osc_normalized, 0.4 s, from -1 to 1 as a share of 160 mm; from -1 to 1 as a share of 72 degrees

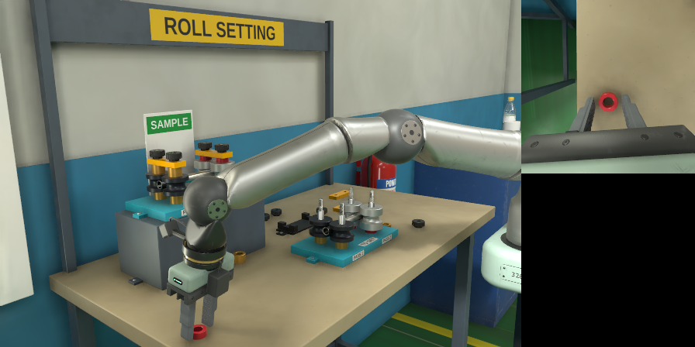R 689 -372 870, 3 -17 -98, -99 -14 0, 41. Base. Camera 1135 193 1272, -72 -66 -20, -67 74 -3

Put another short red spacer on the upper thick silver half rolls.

[0.003, 0.002, -0.024, 0.000, 0.000, 0.000, 0.25, 0.000, 0.000, 0.000]
